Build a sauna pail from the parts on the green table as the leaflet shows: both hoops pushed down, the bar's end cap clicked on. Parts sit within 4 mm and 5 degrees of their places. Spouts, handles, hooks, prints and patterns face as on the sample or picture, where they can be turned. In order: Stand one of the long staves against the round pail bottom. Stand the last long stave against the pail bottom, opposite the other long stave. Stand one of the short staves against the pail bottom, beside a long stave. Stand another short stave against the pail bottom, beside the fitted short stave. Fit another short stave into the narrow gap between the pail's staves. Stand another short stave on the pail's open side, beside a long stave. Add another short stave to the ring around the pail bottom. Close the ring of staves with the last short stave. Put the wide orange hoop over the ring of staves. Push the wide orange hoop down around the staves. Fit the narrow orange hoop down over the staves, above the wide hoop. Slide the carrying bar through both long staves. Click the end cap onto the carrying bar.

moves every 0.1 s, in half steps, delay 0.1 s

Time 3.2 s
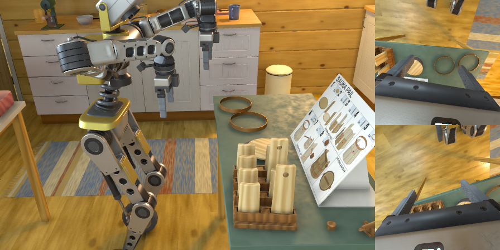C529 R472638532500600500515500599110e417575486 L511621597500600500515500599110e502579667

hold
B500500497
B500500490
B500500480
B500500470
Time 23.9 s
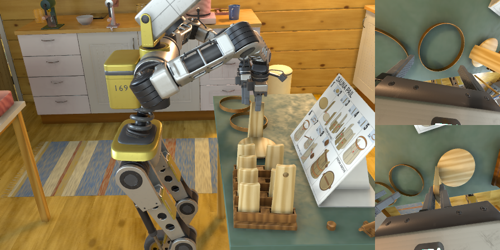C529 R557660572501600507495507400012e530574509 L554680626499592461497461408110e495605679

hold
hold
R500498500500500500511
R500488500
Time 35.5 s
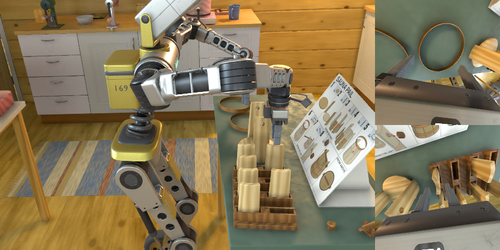C529 R562660510500600493491493401036e522583458 L554680626499592461497461408110e494605679

R501528498
R499536498
R499532498
R499522498
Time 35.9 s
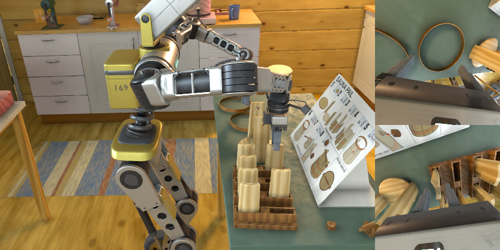C529 R562666510500600493490493401036e523584459 L554680626499592461497461408110e495605679

R500510500
R500504500500500500464
hold
hold
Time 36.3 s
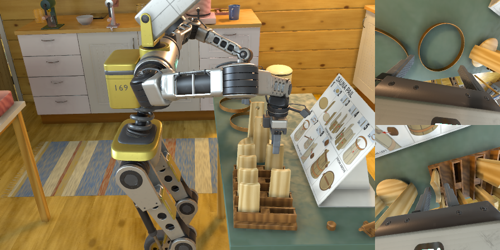C529 R562669510500600493490493401018e524586459 L554680626499592461497461408110e495605679

hold
R500498500
R500486500
R500470500
R500444500
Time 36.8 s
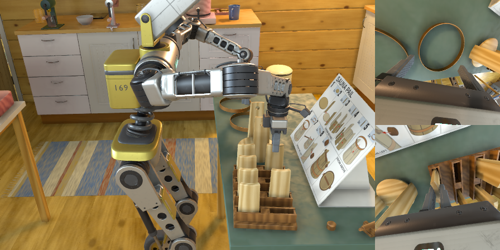C529 R562668510500600493490493401012e524585459 L554680626499592461497461408110e495605679

R501428504500496500500
R509440521501478502500
R518466538501458502500
R524492553503436503500
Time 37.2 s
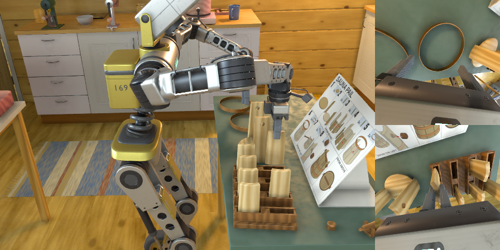C529 R563655511500600494496494400012e522580459 L554680626499592461497461408110e495605679

R527506560503420503500
R529516566504412501500e533520553
R532518576504412501500e532520561
R531518582504412499500e531526565
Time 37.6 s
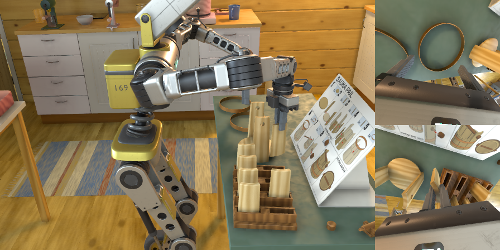C529 R568655523500600496548496413012e528583468 L554680626499592461497461408110e495605679

R526520582504412499500e527530564
R520520583502410499500e523530565
R515518585502410499500e519526570
R508518588503412497500
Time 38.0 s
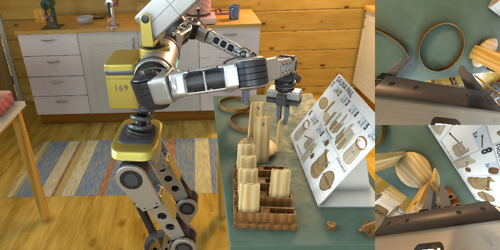C529 R574659539502600499588498452012e534589482 L554680626499592461497461408110e495605679

R504518587503412497500
R499518583501412496500
R497518576502412494500
R495518567502416494500
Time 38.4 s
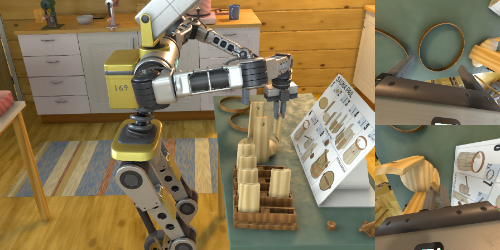C529 R575663557503600502599497515012e537595497 L554680626499592461497461408110e495605679

R493520552501426496500
R487528530501454498500
R483536510
R486532498
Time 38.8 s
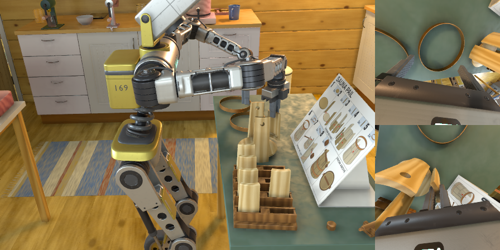C529 R574668570505600505574494567012e537600506 L554680626499592461497461408110e495605679

R493522494500500500500
R497510495
hold
hold
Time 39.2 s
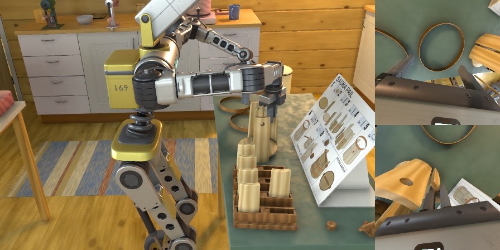C529 R572673570505600505573493568012e537602504 L554680626499592461497461408110e495605679

hold
R495502495
R489500488
R489500487
R492500491
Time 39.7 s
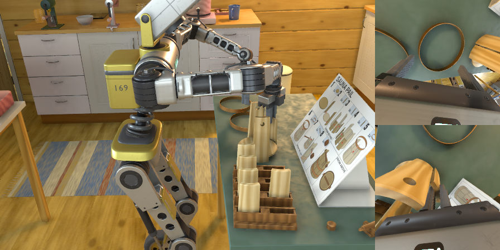C529 R571673569505600505573493568012e537601503 L554680626499592461497461408110e495605679

R495500496
hold
hold
hold
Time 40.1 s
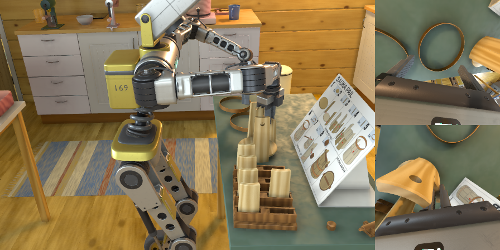C529 R569673568505600505573493568012e537601501 L554680626499592461497461408110e495605679

R500500500501500498520
hold
hold
hold
R500494500
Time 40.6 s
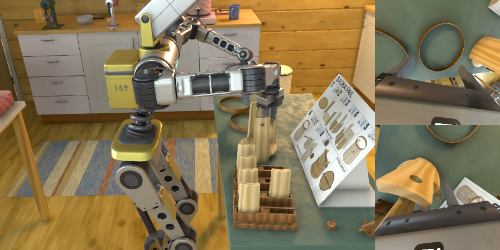C529 R569673568506600505573492568032e537601501 L554680626499592461497461408110e495605679

R499484498
R500466494499508502500
R501444488499520502500
R509444469499536502500
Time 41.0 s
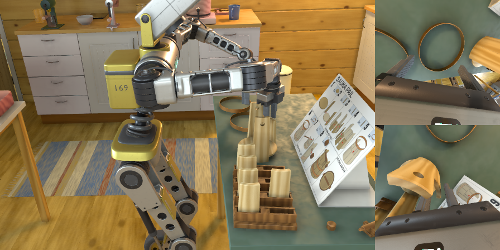C529 R569668567505600505576493565032e537599500 L554680626499592461497461408110e495605679

R516466444499550504500
R521486425501564504504
R525494413501574504500e492482440
R523498405499580504500
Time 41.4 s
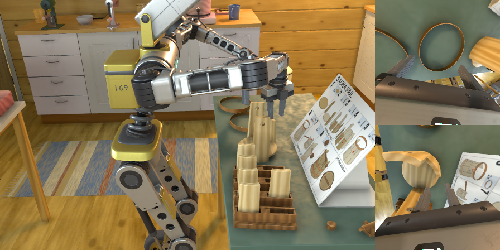C529 R573661554504600503595495530036e537594492 L554680626499592461497461408110e495605679

R520498402497582503500
R507498402497582503500
R490498410499584502500
R470498423498584501500
